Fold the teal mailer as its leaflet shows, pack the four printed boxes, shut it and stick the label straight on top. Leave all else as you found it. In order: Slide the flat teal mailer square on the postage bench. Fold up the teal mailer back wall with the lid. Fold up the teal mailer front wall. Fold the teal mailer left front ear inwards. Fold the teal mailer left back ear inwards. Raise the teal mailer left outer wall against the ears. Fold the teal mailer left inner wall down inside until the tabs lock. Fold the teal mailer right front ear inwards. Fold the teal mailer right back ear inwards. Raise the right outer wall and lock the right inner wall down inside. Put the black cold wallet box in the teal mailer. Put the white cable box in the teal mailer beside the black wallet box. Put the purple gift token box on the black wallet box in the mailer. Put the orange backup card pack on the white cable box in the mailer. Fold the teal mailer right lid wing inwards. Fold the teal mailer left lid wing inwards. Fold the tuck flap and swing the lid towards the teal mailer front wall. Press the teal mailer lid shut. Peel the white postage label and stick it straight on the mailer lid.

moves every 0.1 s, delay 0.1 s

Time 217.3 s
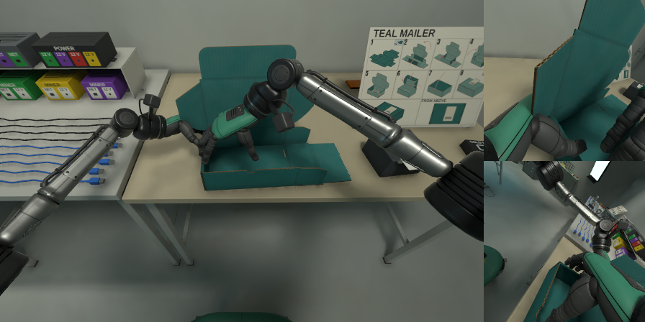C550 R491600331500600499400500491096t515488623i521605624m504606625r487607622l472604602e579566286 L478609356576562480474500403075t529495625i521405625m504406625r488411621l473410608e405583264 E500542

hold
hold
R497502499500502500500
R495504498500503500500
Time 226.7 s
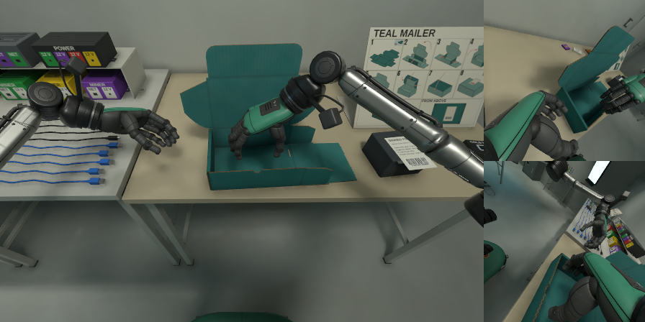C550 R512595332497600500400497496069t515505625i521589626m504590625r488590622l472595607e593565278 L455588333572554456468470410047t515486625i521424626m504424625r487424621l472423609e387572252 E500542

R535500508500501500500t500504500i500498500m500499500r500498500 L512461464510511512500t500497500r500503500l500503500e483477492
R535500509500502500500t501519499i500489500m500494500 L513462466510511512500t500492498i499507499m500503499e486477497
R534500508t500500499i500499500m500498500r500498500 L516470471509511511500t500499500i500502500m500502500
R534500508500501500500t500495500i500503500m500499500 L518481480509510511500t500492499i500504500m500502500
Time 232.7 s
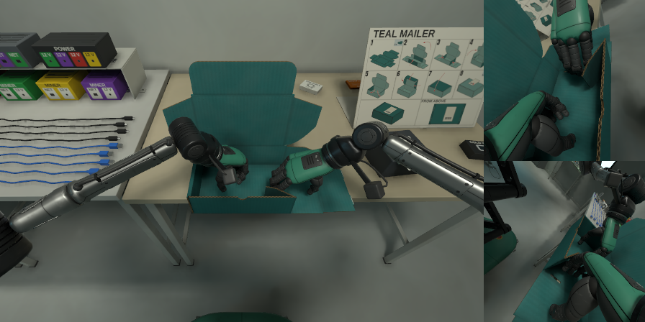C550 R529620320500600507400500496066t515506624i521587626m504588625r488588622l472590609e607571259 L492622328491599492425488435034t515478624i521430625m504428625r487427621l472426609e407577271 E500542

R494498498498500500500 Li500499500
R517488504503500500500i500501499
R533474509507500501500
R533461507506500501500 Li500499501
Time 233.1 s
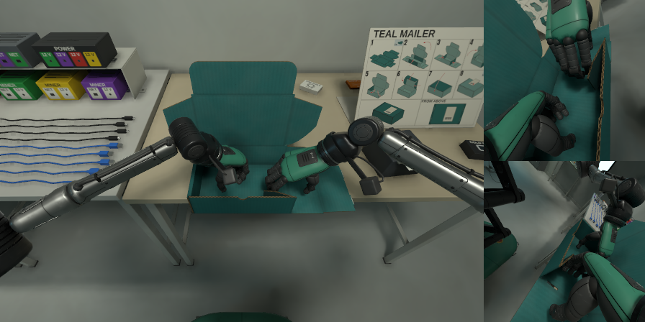C550 R534614321500599510400500496067t515506624i521587625m504588625r488588622l472590609e611568257 L492622328491599492425488435035t515478624i521429625m504428625r487427621l472426609e407577271 E500542

R525456504502501501500i500501500
R524465507499506504500
R528480512498512508500
R530494514498515510500i500499500 Li501499501
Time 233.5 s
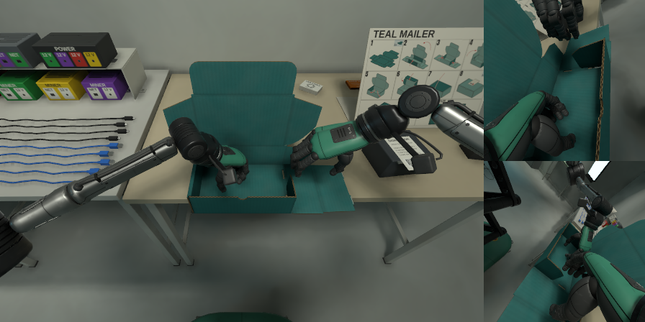C550 R545600324494599512400494505067t515506624i521588625m504588625r488588622l472590609e617560252 L492622328491599492425488435035t515478624i521429625m504428625r487427621l472426609e407577271 E500542

R530501515498516511500e512488481 Li501499501
R529504515498516511500e510488484 Li501499502
R529505515498516510500 Li501498502
R528506516498516510500
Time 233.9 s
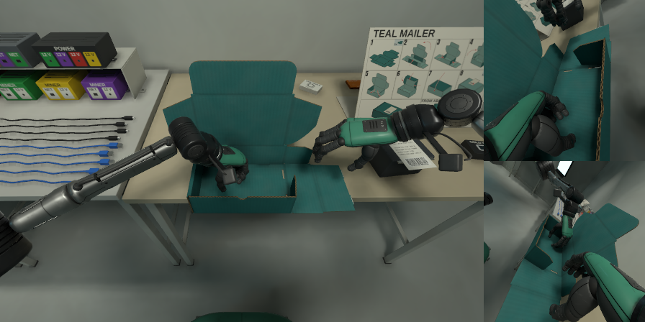C550 R557600330481598512406479528067t515506624i521587625m504588625r488588622l472590609e621556245 L492622328491599492425488435035t515478624i521429626m504428625r487427621l472426609e406577271 E500542

R527509519498515510500
R520519528499511507500
R510530536500507504500 Li500497501
R500535541
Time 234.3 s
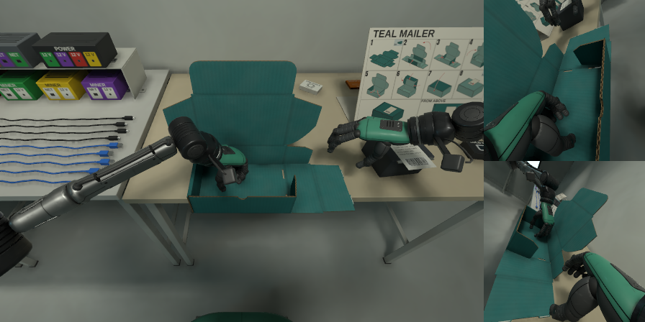C550 R565608341473595514415469544067t515506624i521587625m504588625r488588622l472590609e618562247 L492622328491599492425488435035t515478624i521429626m504428625r487427621l472426609e406577271 E500542

R491533540
R473521528
R459508512500499499500
R471500491500495499500e499500501 Li501496500
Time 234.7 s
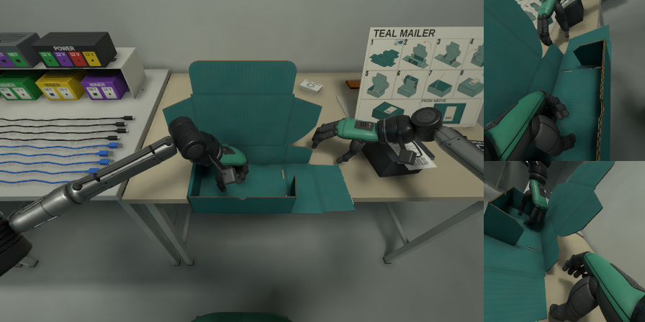C550 R556617352472595514416469544067t515506624i521587625m504588625r488588622l472590609e608571258 L492622328491599492425488435035t515478624i521429626m504428625r487427621l472426609e406577271 E500542

R491498476501491500500e510494489 Li501495500
R499500470500487500500
R494500471499484498500
R486500476498484494500 Li501496502
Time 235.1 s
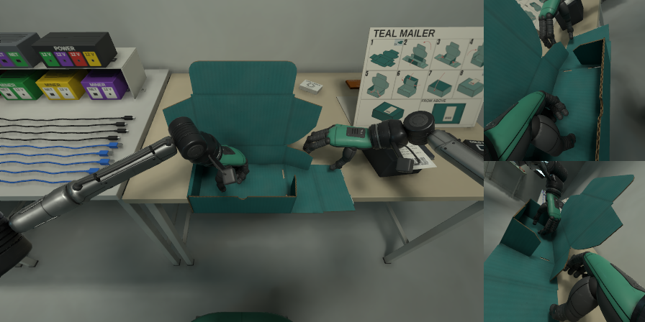C550 R553617341472595509409470529067t515506624i520588625m504588625r488588622l472590609e611569254 L491622328490599492425487435035t515478624i521428624m504428625r487427621l472426609e406577271 E500542

R479500480498486490500i501500501
R474500485497488487500
R472500490497490486500 Li500496502
R470500491498492488500
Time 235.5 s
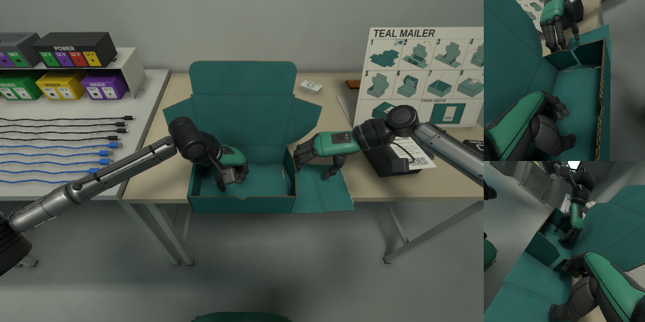C550 R543617334488599502402487512067t515506624i521588626m503587625r488588622l472590609e609568259 L491622328491599492425488435035t515478624i521429625m504428625r487427621l472426609e406577271 E500542

R467500491499493492500
R465500495
R465500501500499499500l500501500 Li501495501
R477501503
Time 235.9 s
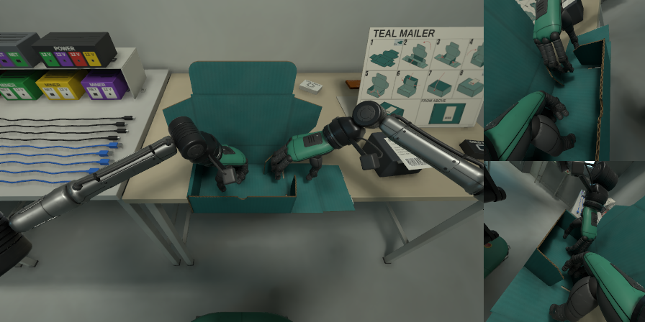C550 R529617331495600500400495506067t515506624i521588626m504588625r488588622l473589609e603570266 L492622328491599492425488435035t515478624i521429626m504428625r487427621l472426609e406577271 E500542

R494499501 Li501495501
R515493495 Li501495501
R528488491l500501500
R522491493
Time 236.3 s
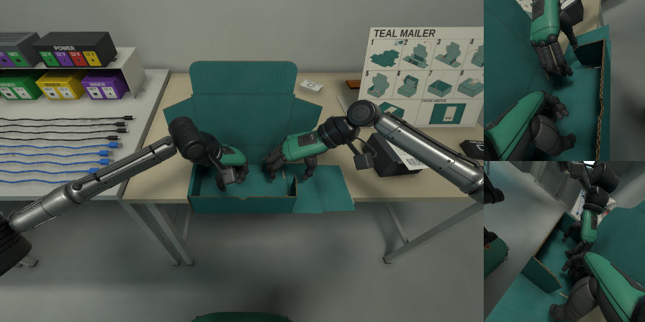C550 R533614329495600501400495506067t515506624i521588626m504588625r488588622l473590609e607568263 L492622328491599492425488435035t515478624i521428625m504428625r487427621l472426609e406577271 E500542

Rl500501500
Li500494501
R499500502
hold
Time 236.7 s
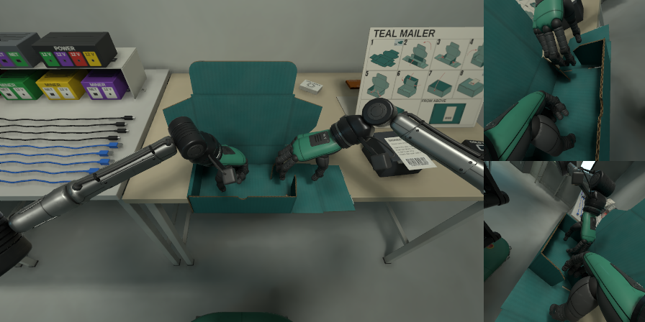C550 R535613329495600500400495506067t515506624i521588626m504588625r488588622l473590609e608568262 L492622328491599492425488435035t515478624i521428625m504428625r487427621l472426609e406577271 E500542

hold
R500501502l499500500
Li501494501
hold
R500500502
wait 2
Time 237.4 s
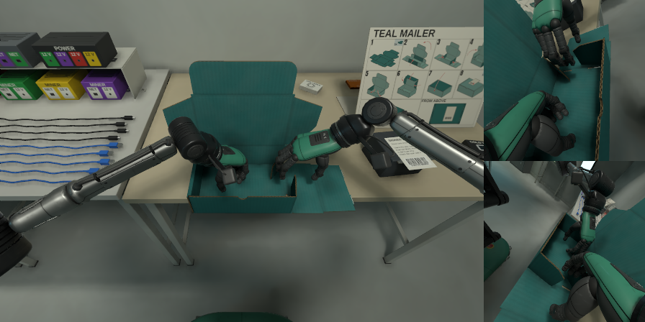C550 R535613329495600500400495506067t515506624i521588626m504588625r488588622l473590609e608568262 L491622328491599492425487435035t515478624i521428625m504428625r487427621l472426609e406577271 E500542

R509487496
R517472491l499501500e516482490 Li501495502
R519464488l500501500
R516466489 Li501494502
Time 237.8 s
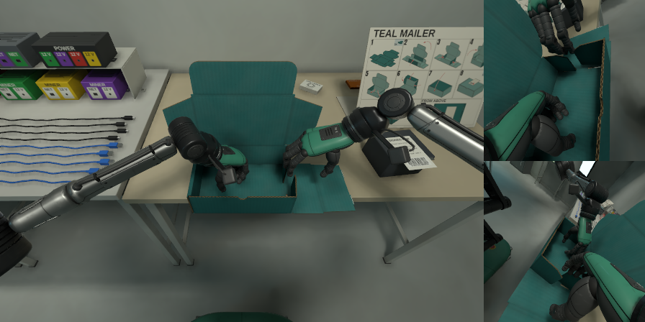C550 R541603326495600501400495506067t515506624i521588626m504588625r488588622l472591609e613562259 L491622328491599492425487435035t515478624i521428625m504428625r487427621l472426609e406577271 E500542

R509479494
R503492499l500499500
hold
hold
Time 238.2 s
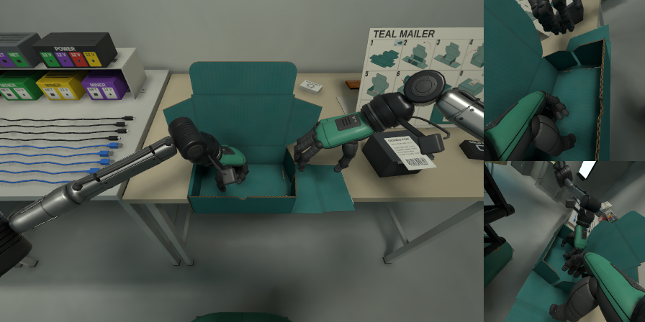C550 R543597324495600501400495506067t515506624i521588626m504588625r488588622l472590609e615559257 L492622328491599492425488435035t515478624i521428626m504428625r487427621l472426609e407577271 E500542

hold
R516510494501501507500
R533518487502502515500
R542522484502503518500
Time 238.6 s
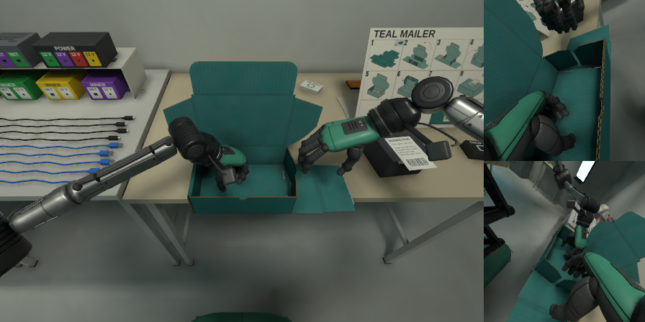C550 R549601321485599502401484507067t515506624i521588626m504588625r488588622l472590609e620557249 L492622328491599492425488435035t515478624i521428626m504428625r487427621l472426609e407577271 E500542

R541522484502503518500
R540523484501503517500
R539523485502503517500
R539522485502503518500e504491487
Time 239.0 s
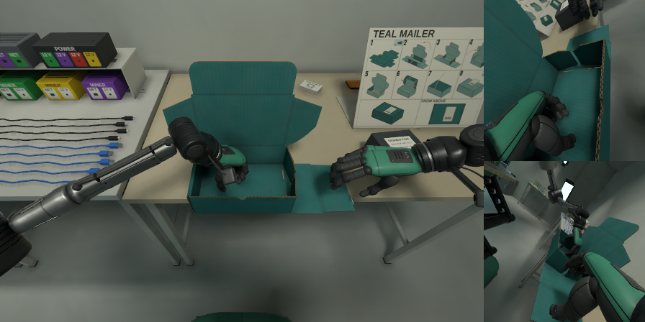C550 R566610314460592506409460511067t515506624i521588626m504588625r488588622l472590609e625551236 L492622328491599492425488435035t515478624i521428626m504428625r487427621l472426609e406577271 E500542

R540523484502502518500
R539524484502502517500 Li500493501
R536527485502502516500e492532494
R525536490501502512500e484549495
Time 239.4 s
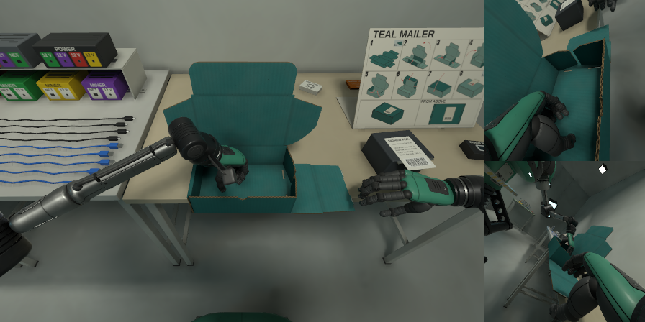C550 R582619307439578511423438512067t515506624i521588626m504588625r488588622l472590609e624556233 L492622328491599492425488435035t515478624i521428625m504428625r487427621l472426609e406577271 E500542

R512546495500501507500e476557500
R500550499e471554506
R489548501e471544510
R472534503e480528504
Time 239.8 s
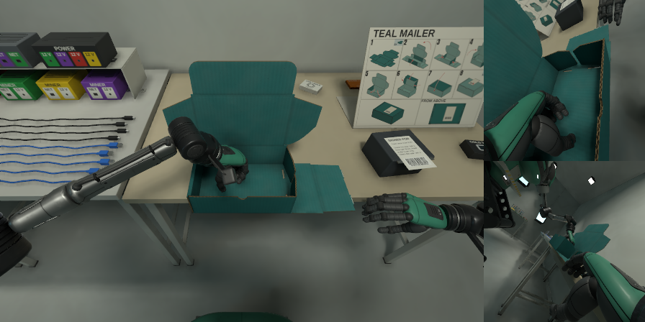C550 R583639305434574512427433513067t515506624i521588626m504588625r488588622l472590609e613577234 L491622328491599492425487435035t515478624i521428625m504428625r487427621l472426609e406577271 E500542

R461516503e491513497
R474490502500498498500e505495492 Li501493501
R494467503500497497500e516480492
R503456503499495494500
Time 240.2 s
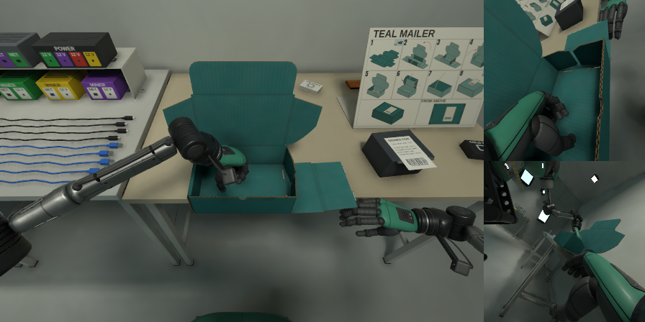C550 R574637306435576510425435511067t515506624i521588626m504588625r488588622l472590609e613577232 L492622328491599492425487435035t515478624i521428625m504428625r487427621l472426609e407577271 E500542

R501454503498493491500
R496455505499490490500
R492458508499487490500
R489463512500484491500 Li501494502
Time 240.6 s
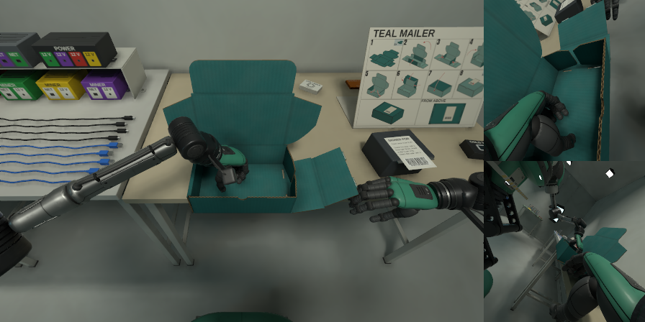C550 R573618307446584501416446500067t515506624i521588626m504587625r488588622l472590609e620565233 L491622328490599492425487435035t515478624i521428625m504428625r487427621l472426609e406577271 E500542

R486467516500484491500
R482469521501486491500
R478469524501490491500m500501501
R473471525501495491500
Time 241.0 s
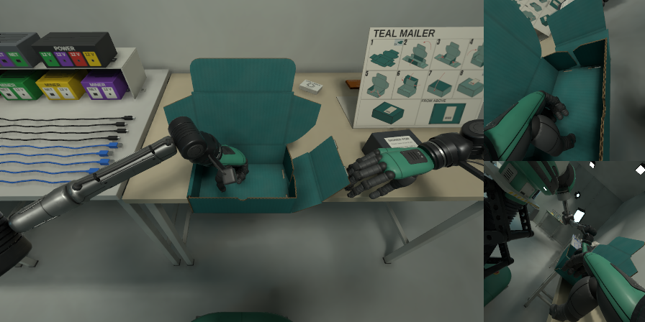C550 R566605315459591492411458482067t515506624i521588626m504587625r488588622l472590609e616566246 L491622328491599492425487435035t515478624i521428625m504428625r487427621l472426609e406577271 E500542

R470474524501501490500
R467477523501505490500m500501500e493496521
R464480521502508491500
R460485517502510491500
